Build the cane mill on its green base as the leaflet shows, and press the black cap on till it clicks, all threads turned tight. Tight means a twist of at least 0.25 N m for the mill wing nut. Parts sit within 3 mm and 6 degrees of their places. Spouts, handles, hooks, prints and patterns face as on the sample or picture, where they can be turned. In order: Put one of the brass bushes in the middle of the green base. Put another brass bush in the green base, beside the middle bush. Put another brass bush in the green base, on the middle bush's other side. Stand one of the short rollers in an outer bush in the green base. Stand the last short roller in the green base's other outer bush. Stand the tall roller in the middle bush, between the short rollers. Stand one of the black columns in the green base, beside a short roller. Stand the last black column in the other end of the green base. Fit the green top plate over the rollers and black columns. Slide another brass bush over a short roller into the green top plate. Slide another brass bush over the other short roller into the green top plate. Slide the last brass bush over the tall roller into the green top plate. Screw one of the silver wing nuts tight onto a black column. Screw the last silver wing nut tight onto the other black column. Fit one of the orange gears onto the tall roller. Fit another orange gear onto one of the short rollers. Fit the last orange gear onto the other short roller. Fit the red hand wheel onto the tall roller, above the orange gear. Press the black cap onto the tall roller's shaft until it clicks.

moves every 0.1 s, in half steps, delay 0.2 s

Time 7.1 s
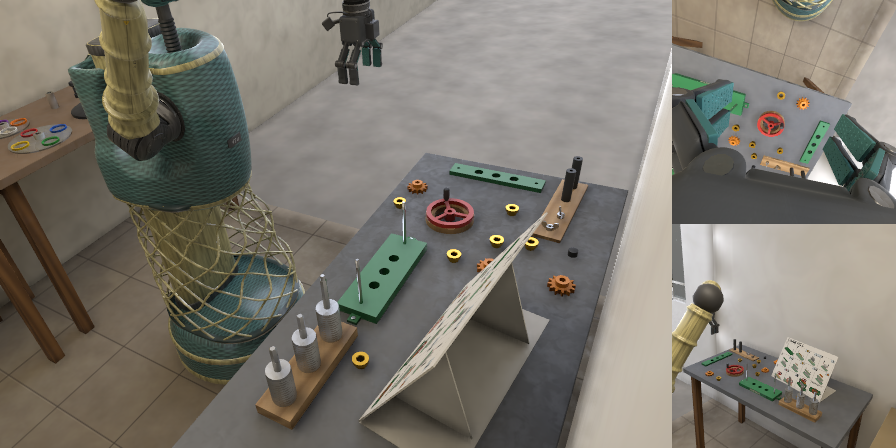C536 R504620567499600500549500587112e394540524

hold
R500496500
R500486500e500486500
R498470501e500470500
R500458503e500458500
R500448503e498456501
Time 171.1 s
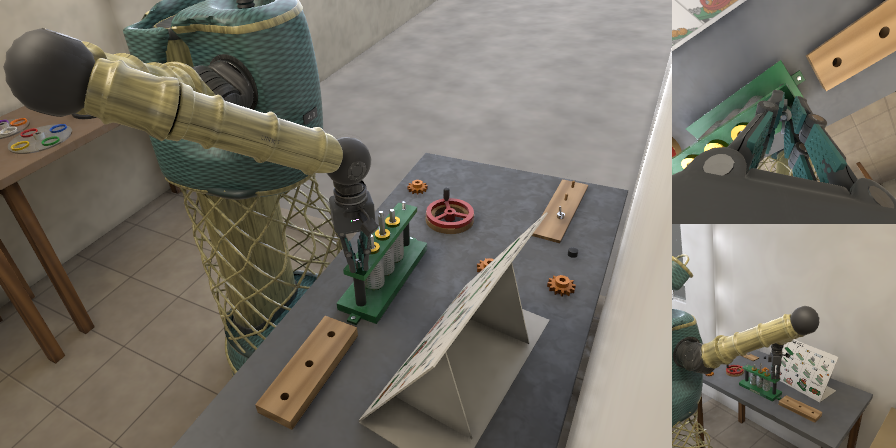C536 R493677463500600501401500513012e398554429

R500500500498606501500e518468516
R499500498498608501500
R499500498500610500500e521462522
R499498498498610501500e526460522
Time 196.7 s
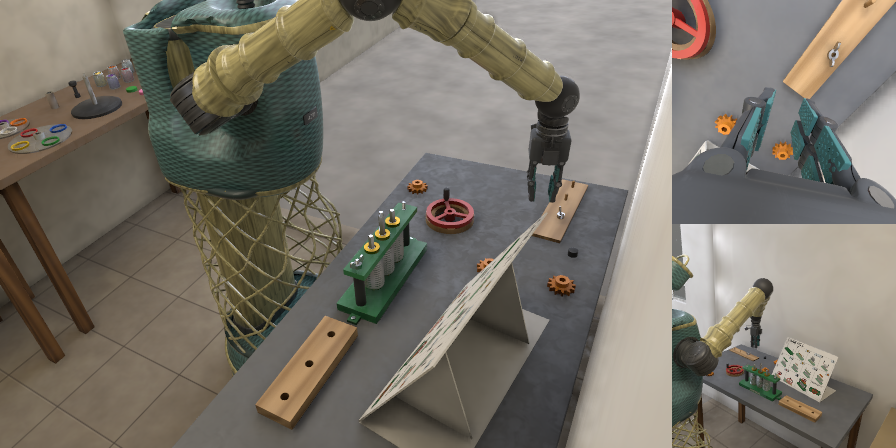C536 R608681516499600500598501479032e514554490

R571552561500488497500
R552552548499490498500e545566536
R533546530499494498500e531552521
R516528513e515526511
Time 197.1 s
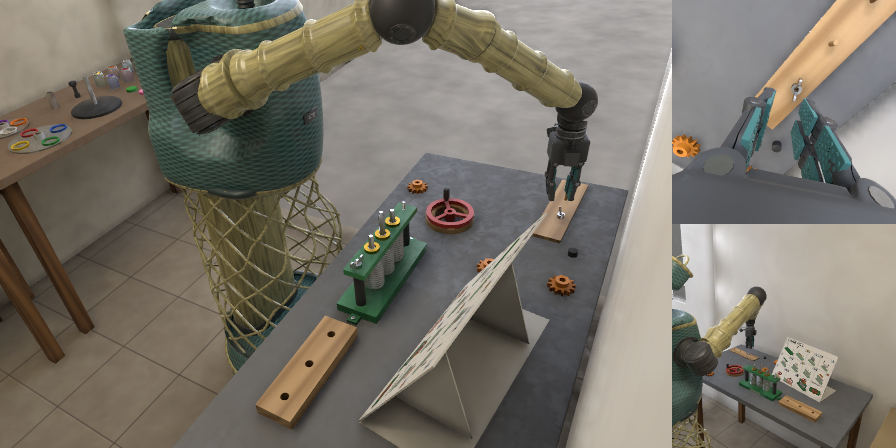C536 R622692529499600500599501487032e526569500

Re503506503
hold
hold
R502518499
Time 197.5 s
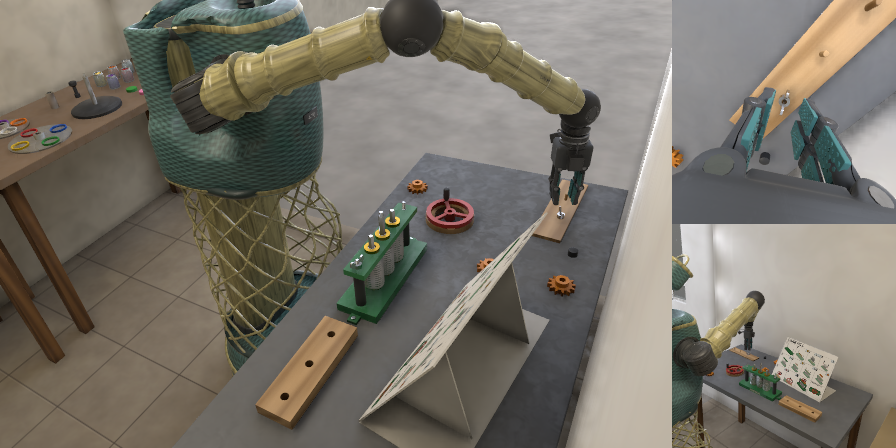C536 R624695531500600500599500488032e528572501

R500536497
R500544500
R500542500
R498536501
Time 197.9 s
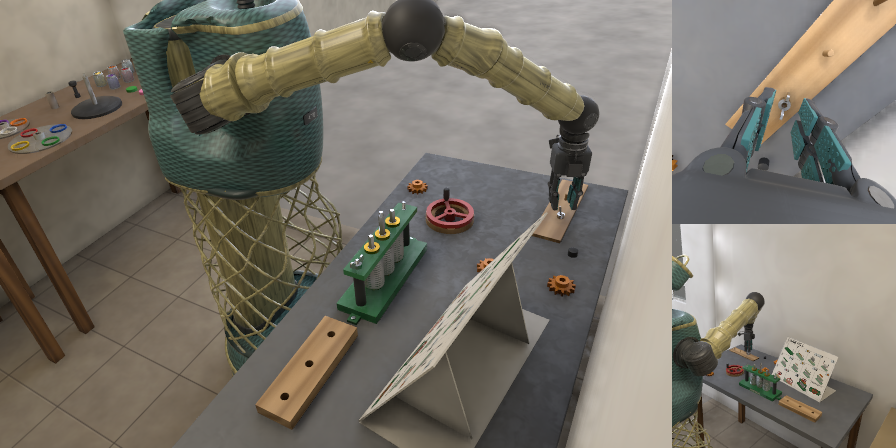C536 R625701530500600500599500488032e529576502

R500526500
R502512499
R500504500
hold
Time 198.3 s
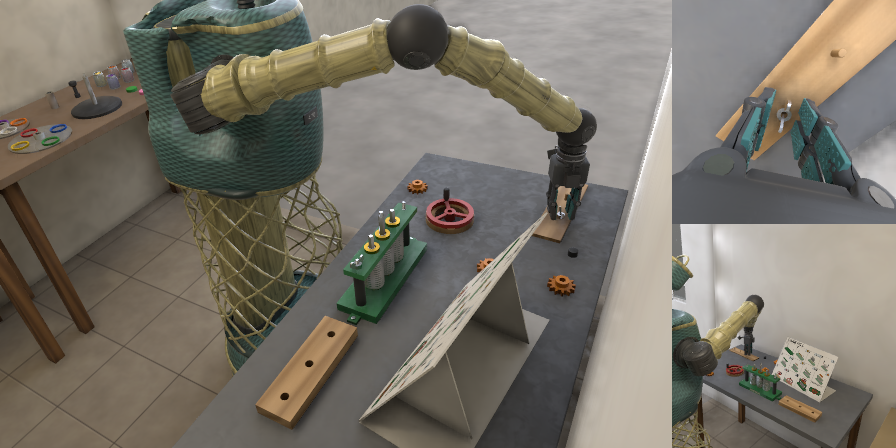C536 R625707530500600500599500488032e531579503

R498500501500500500468
hold
hold
hold
hold
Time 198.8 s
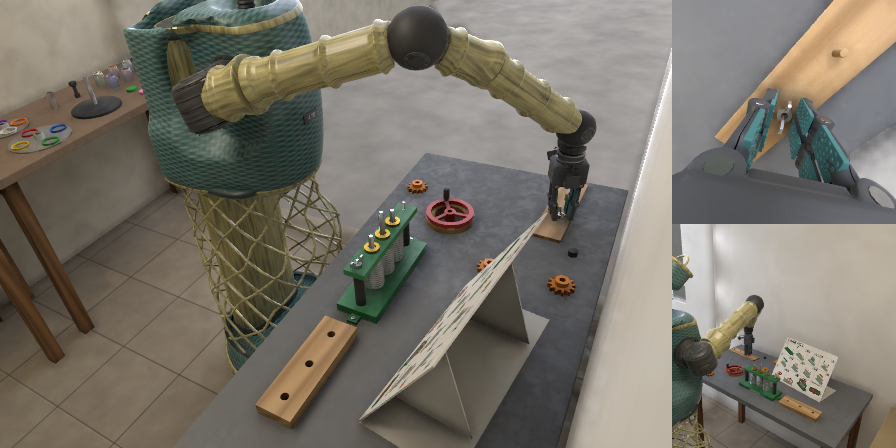C536 R625708530500600500599500488013e531579503

hold
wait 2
R492478499500492500500
R482458497500484500500e481468477
R468450493500476500500
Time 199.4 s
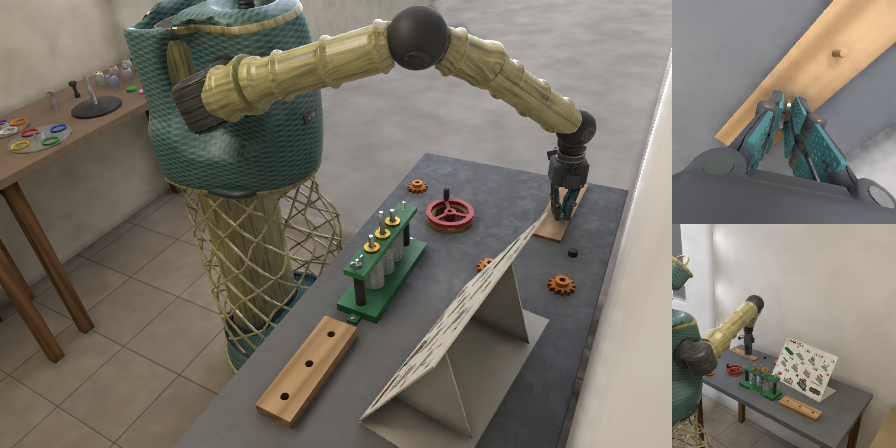C536 R624706530500600500600500491012e530578502

R458458490501468502500
R457464492501464502500
R455468493500464503500
R455470493498464501500
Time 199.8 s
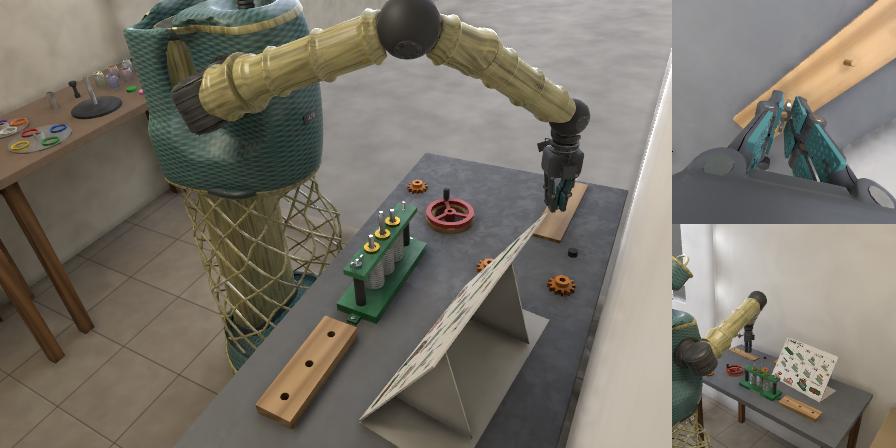C536 R617697529500600500600500509012e524569495

R454472491500464500500e468470461
R454474491501464502500e467476457
R454476491501464502500e468478461
R455476493501464502500e469478466
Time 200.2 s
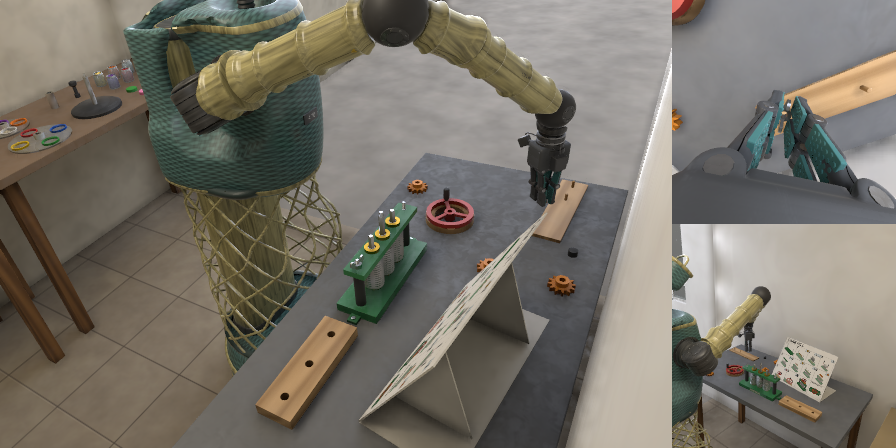C536 R608691527501600500593500536012e517562488

R455476493498464501500e469480466
R455478493498464501500e469482466
R455480493501464502500
R456480490501464502500
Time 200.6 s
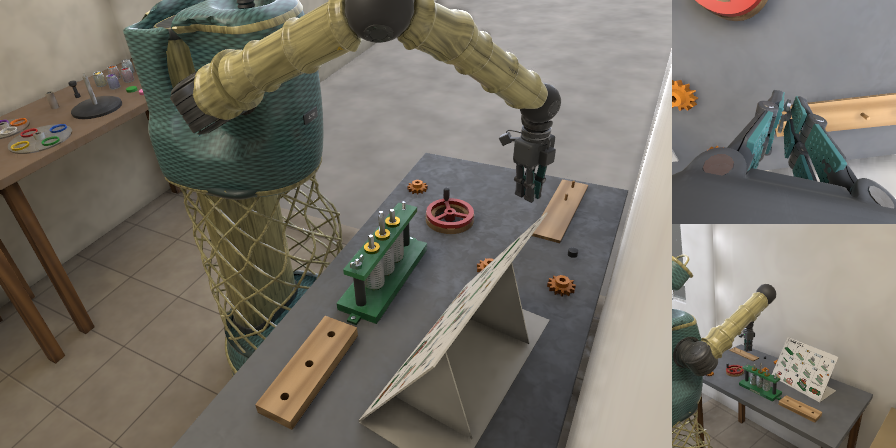C536 R598686526500600500580500560012e510557480

R454480491498464501500
R455480493498464501500
R455480493501464502500e465490464
R455482493501464502500e464496460
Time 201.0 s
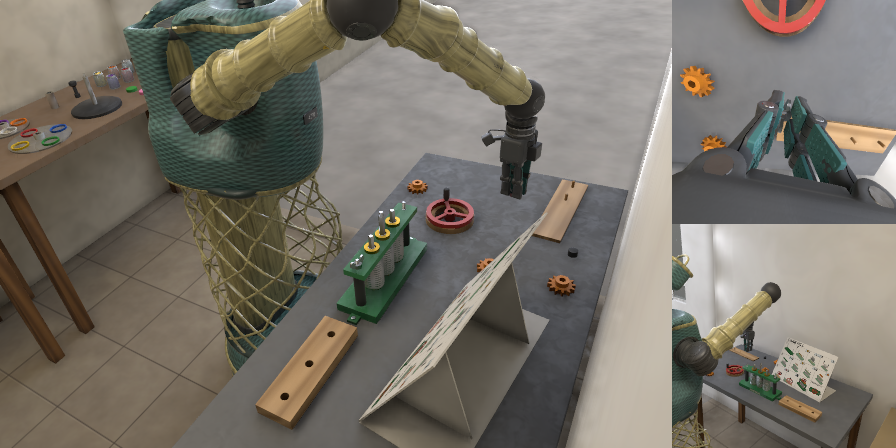C536 R588682524500600500561500579012e503552474

R454482491500464500500e465494464
R454482491500464500500e466492468
R455482493498464501500e466492471
R455484493500464503500
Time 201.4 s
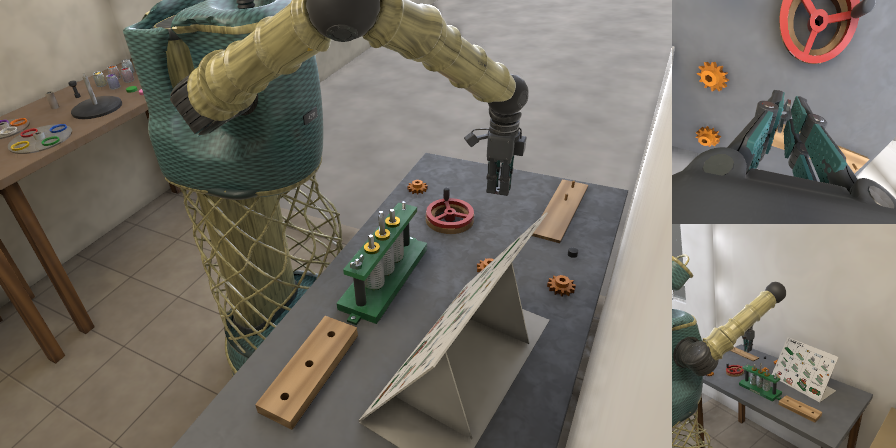C536 R578678522500600501537499593012e495551466

R455484493501464502500
R457484492500464500500
R455486493500464500500e465498470
R455486493500464503500e463500468
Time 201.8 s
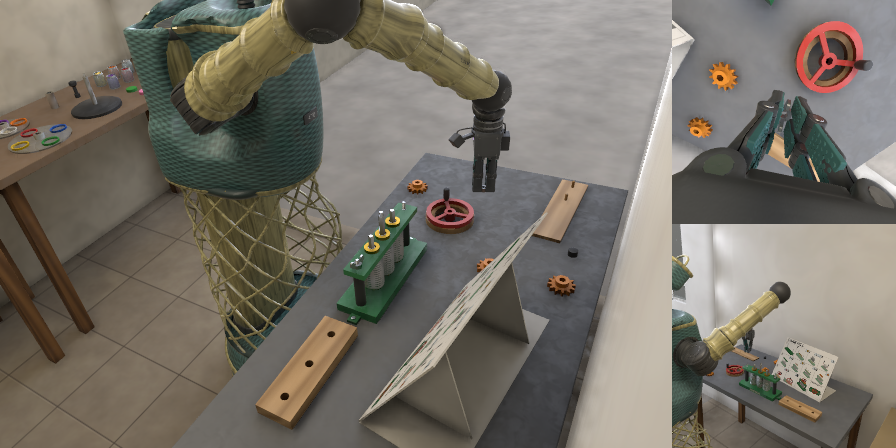C536 R569674520500600501511499599012e487549460

R455486493500464503500e465500470
R454486491500464500500e463500471
R455488493500464500500e462500472
R455488493500466500500e463502474
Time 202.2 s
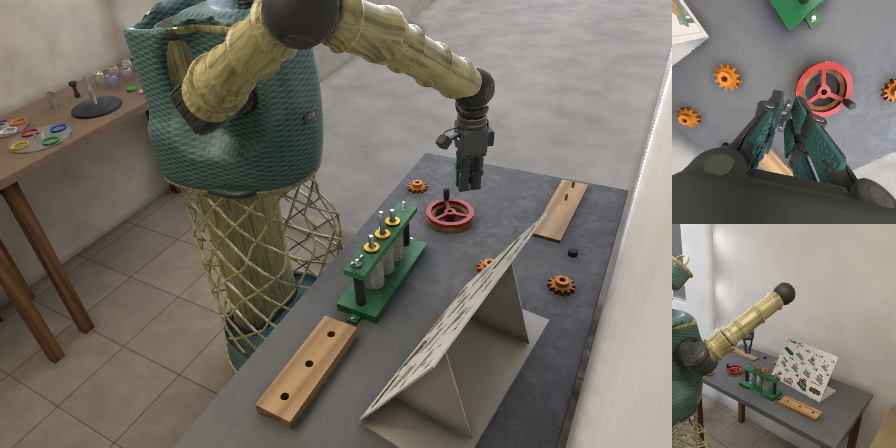C536 R559671518500600501484499599012e479549453

R455488493501466502500e463504474
R455488493501464502500e463504474
R455490493498464501500e463506474
R455492493498464501500e464506475
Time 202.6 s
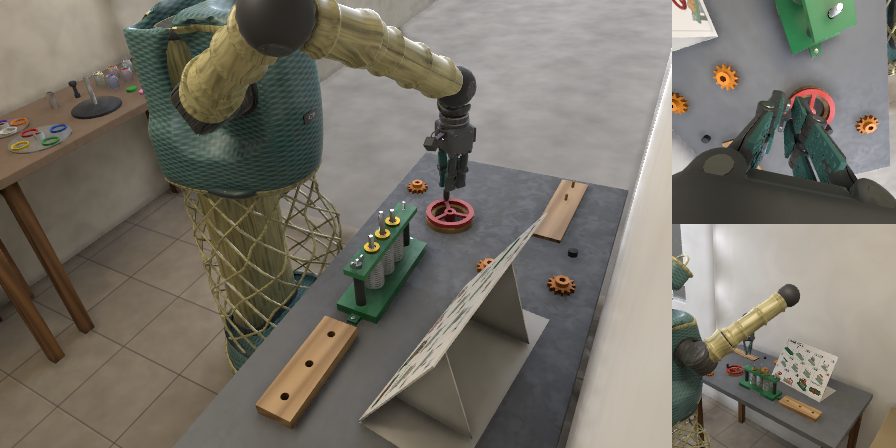C536 R549668517500600501458499591012e470549447

R455494493500464500500
R455494493500464500500
R454494491501464502500
R455496493500464503500e463512474
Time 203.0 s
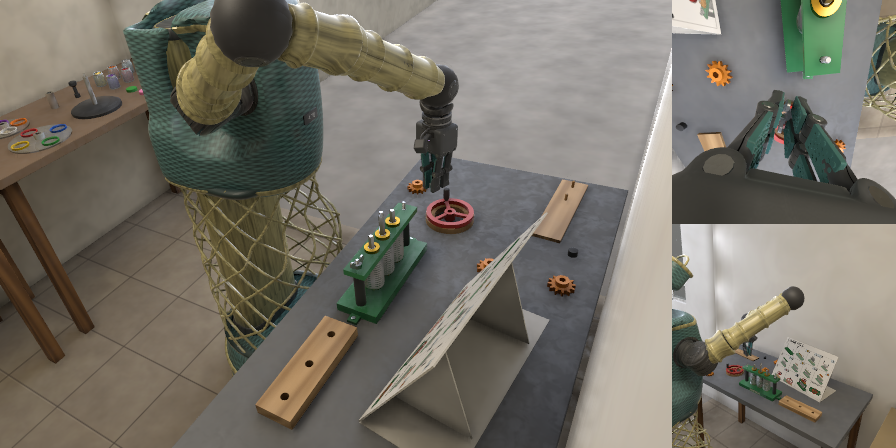C536 R539667515500600501435499576012e462550442

R455500493498464501500
R455506493500464500500
R458512493500464500500
R464522494500470500500
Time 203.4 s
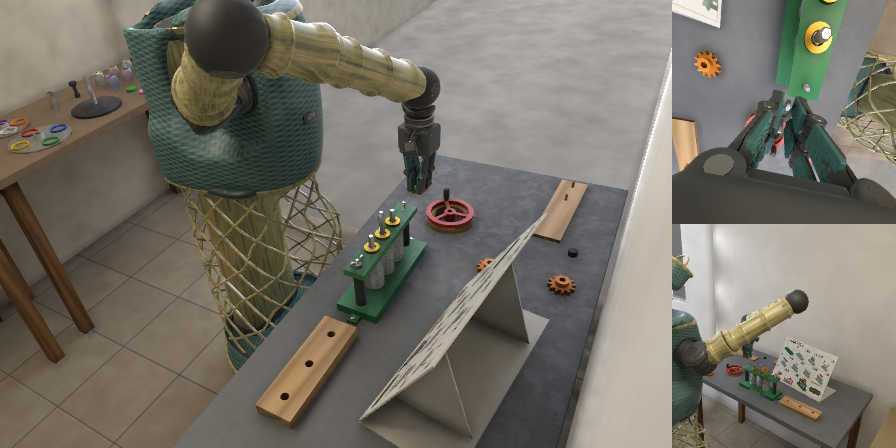C536 R529666513500600501417499556012e454552437

R473530496500478503500e493524482
R486522499e501518489
Re502506496
R498500501500500500500
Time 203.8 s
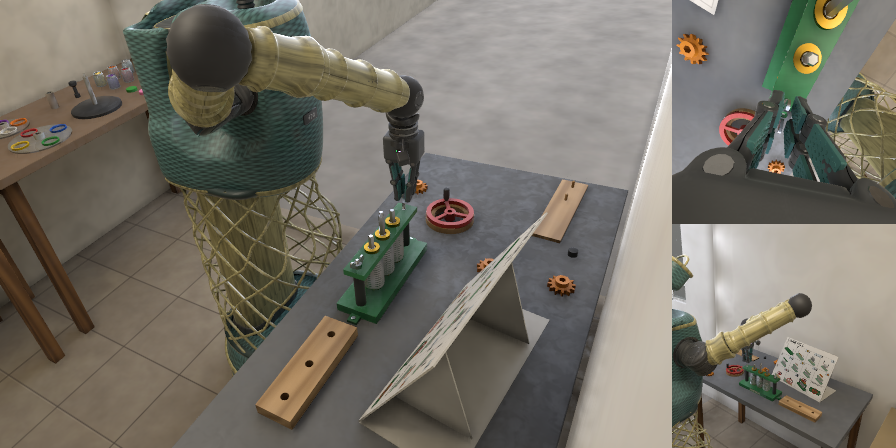C536 R522671512499600501408499538012e452556434

hold
hold
R503502500
R503506500
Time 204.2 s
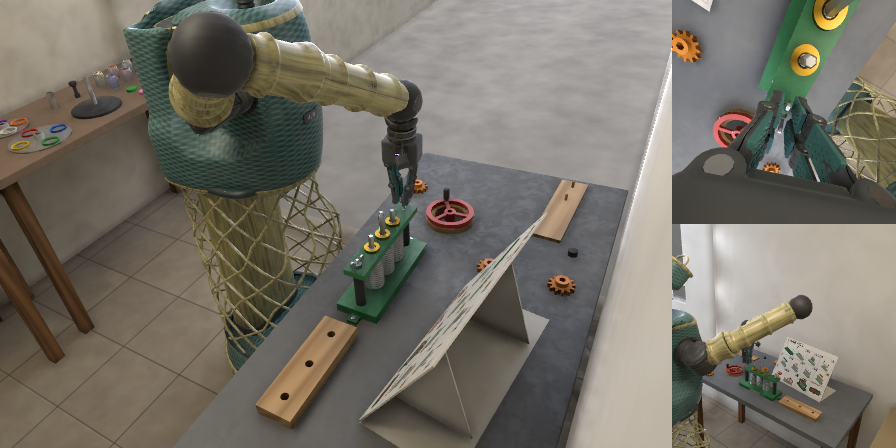C536 R522672512499600501407499538012e451557433

R503510500
R500512500
R500508500
hold
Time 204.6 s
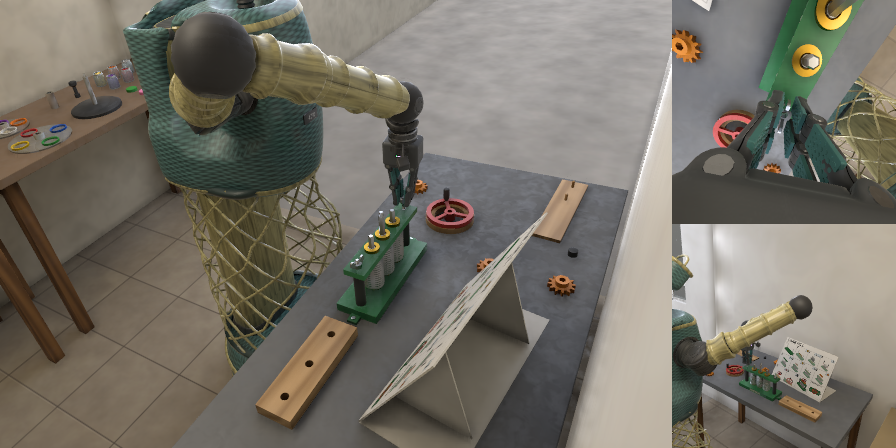C536 R522673512499600501407499538012e453557433

R501500502
hold
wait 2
R501512502
R500522503
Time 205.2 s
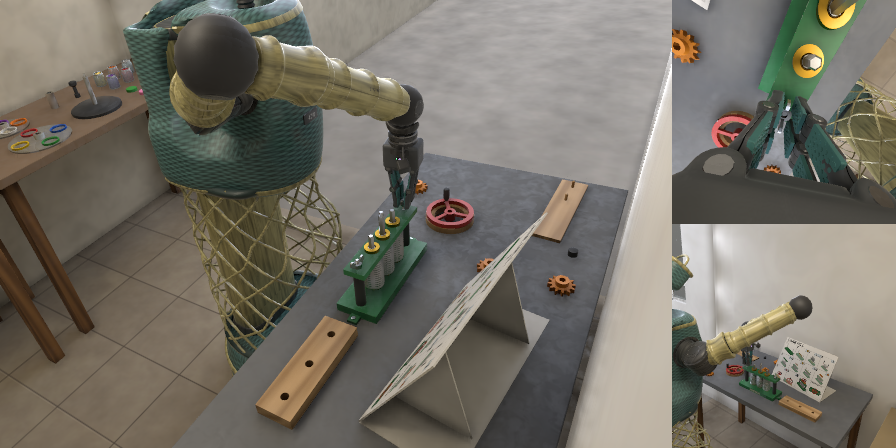C536 R522674512499600501408498538012e453557433

R500518500
R501508502500500497500
hold
hold
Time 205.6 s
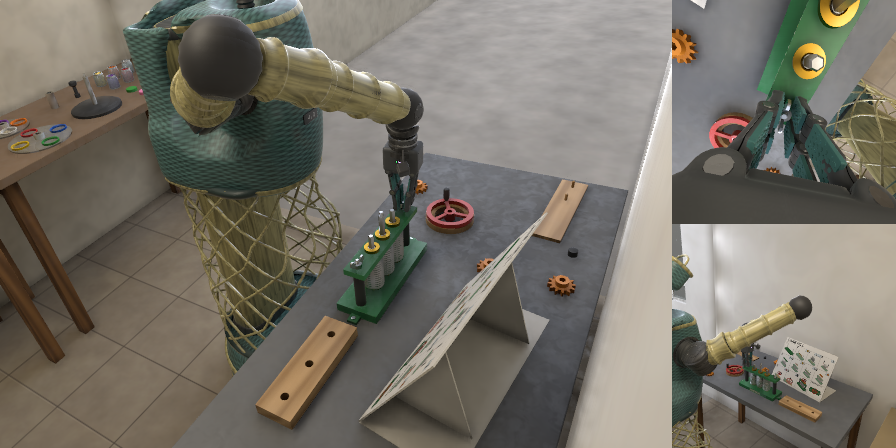C536 R522676512499600501407499538012e454558434

R500508500
R500506500500506500500
R500506500500542500500e501498502
R500506500500582500500
